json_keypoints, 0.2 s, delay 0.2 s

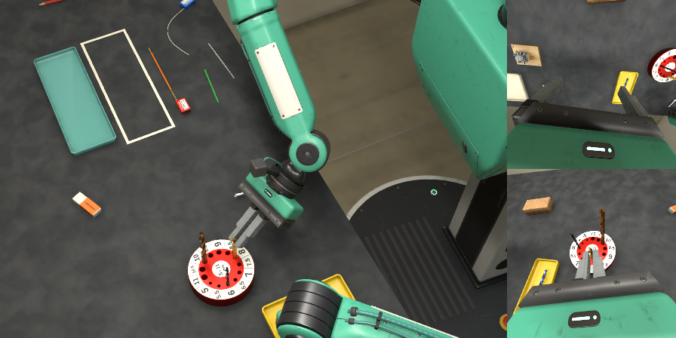R 583 70 90, 74 27 -61, 35 -94 0, 7. L 585 372 199, 0 0 -100, 0 -100 0, 110. Camera 785 727 1340, -19 -53 -83, -94 34 0
{"right": {"points": [493.6, 37.1, 163.5, 578.0, 82.5, 90.0, 587.3, 57.5, 90.1]}, "left": {"points": [585.4, 372.6, 318.6, 585.2, 307.4, 198.8, 585.1, 437.4, 198.5]}}

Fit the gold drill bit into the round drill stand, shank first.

{"right": {"points": [493.5, 36.7, 161.4, 579.2, 79.0, 88.1, 586.1, 60.2, 88.2]}, "left": {"points": [585.2, 372.6, 318.6, 585.1, 307.5, 198.7, 585.0, 437.5, 198.6]}}
